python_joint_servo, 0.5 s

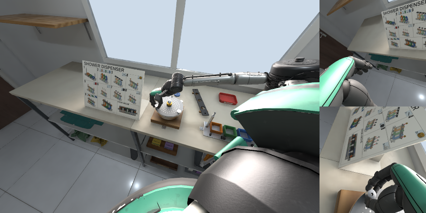R joints 80 77 -97 119 56 -43 38, 454 -261 110, 0 0 -100, 96 29 -1, 11, tips 15 34 124, 25 58 125, 5 62 126, -10 42 56, -22 42 51. L joints 89 66 -52 132 79 -100 60, 381 196 392, 0 0 -100, -100 0 0, 96, tips 15 12 123, 21 -106 124, 4 -106 125, -13 -107 122, -28 -104 102. Torso joints 357. Base. Head -32 45. Camera 82 -43 556, 58 -37 -72, -53 -85 2
right.servo_j([1.390, 1.346, -1.694, 2.071, 0.970, -0.759, 0.668])
right.gripper.move(0.011)
right.move_thumb(0.015, 0.034, 0.124)
right.move_index(0.025, 0.058, 0.125)
right.move_middle(0.005, 0.062, 0.126)
right.move_ring(-0.010, 0.042, 0.056)
right.move_little(-0.022, 0.042, 0.051)
left.servo_j([1.551, 1.151, -0.913, 2.312, 1.378, -1.752, 1.053])
left.gripper.move(0.096)
left.move_thumb(0.015, 0.012, 0.123)
left.move_index(0.021, -0.106, 0.124)
left.move_middle(0.004, -0.106, 0.125)
left.move_ring(-0.013, -0.107, 0.122)
left.move_little(-0.028, -0.104, 0.102)
torso.move(0.357)
base.move(0.000, 0.000, 0.000)
head.move(-0.557, 0.785)

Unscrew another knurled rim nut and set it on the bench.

right.servo_j([1.371, 1.280, -1.631, 1.778, 1.895, -0.791, -0.777])
right.gripper.move(0.000)
right.move_thumb(0.016, 0.052, 0.117)
right.move_index(0.022, 0.050, 0.123)
right.move_middle(0.005, 0.050, 0.121)
right.move_ring(-0.010, 0.043, 0.056)
left.servo_j([1.551, 1.149, -0.915, 2.311, 1.376, -1.753, 1.054])
